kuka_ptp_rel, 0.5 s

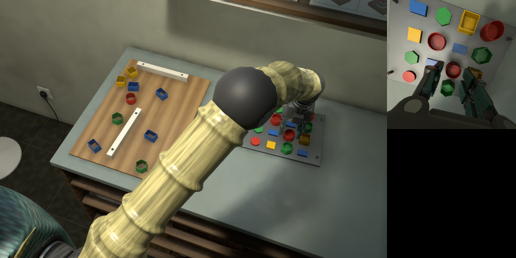R joints 137 25 -15 83 -9 -48 -23, 774 -600 68, 1 0 -100, 2 -100 0, 45. Torso joints 601. Base. Camera -14 -488 1091, 54 17 -82, 31 -95 1

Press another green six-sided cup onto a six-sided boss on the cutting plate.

PTP_REL {A1 6.50, A2 -4.32, A3 -0.10, A4 12.35, A5 -0.42, A6 4.78, A7 1.44}
GRIP(47.8)
